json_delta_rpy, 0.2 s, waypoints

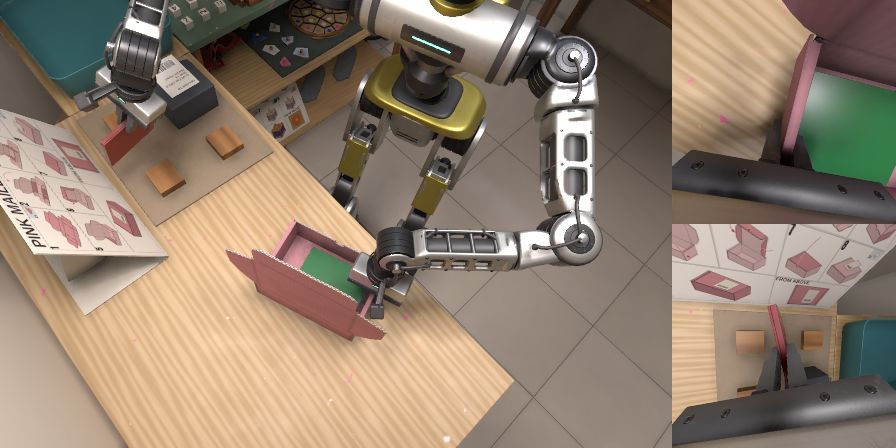R 441 -462 193, 11 -39 -91, -11 -92 38, 10. L 477 102 18, 17 0 -99, 0 -100 0, 9. Base. Camera 769 105 920, -41 -14 -90, -46 89 7

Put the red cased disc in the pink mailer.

{"right": {"position": {"x": 15.1, "y": 27.8, "z": 18.5}, "rotation": {"roll": 9.0, "pitch": -2.1, "yaw": 2.7}, "grip": 0.07}, "left": {"position": {"x": 0.0, "y": 0.2, "z": 0.0}, "rotation": {"roll": 0.1, "pitch": -0.1, "yaw": 0.0}, "grip": 0.07}, "base": {"forward": 0.0, "left": -0.1, "turn_left": 0.0}}
